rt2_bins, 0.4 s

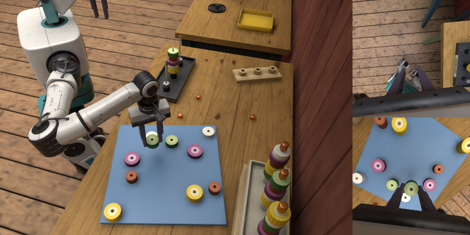R 255 -516 97, 0 -1 -100, -100 7 0, 46. L 283 193 239, 1 0 -100, 79 -62 1, 40. Base. Camera 76 -1103 870, 29 62 -73, 91 -42 0

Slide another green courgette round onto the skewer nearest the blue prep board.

0 168 194 136 128 128 128 167 128 128 128 128 128 128 175 128 128 128
